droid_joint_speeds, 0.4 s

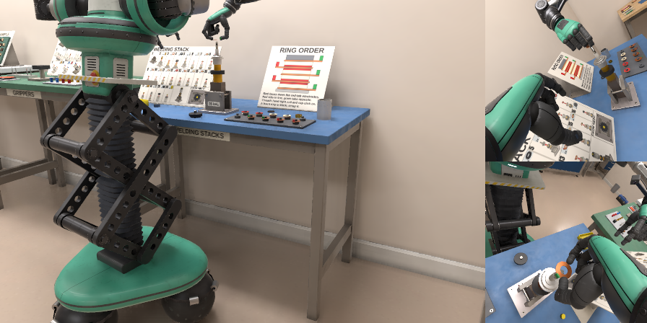R joints 108 24 -94 70 137 -95 -79, 472 -42 1040, -10 -9 -99, -64 77 0, 14, tips 17 26 107, 18 66 108, 6 45 65, -10 42 57, -22 42 52. L joints -3 93 11 119 138 -40 -52, 455 217 1040, 21 -37 -90, -46 78 -43, 47, tips 15 -4 125, 15 -90 125, 7 -43 74, -10 -40 66, -22 -39 60. Torso joints 240. Base. Camera -790 -1147 1049, 76 58 -30, 61 -79 -1

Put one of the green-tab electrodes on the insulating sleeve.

[-0.15, 0.07, 0.00, 0.09, -0.08, 0.17, -0.01, 1.00, 0.000, 0.000, 0.000, 0.000, 0.000, 0.000, 0.000, 0.000, 0.000, 0.000, 0.000, 0.000, 0.000, 0.000, 0.000, 0.01, -0.02, 0.00, 0.00, -0.02, -0.01, 0.01, 0.50, 0.000, 0.000, 0.000, 0.000, 0.000, 0.000, 0.000, 0.000, 0.000, 0.000, 0.000, 0.000, 0.000, 0.000, 0.000, 0.000, 0.000, 0.000, 0.000]
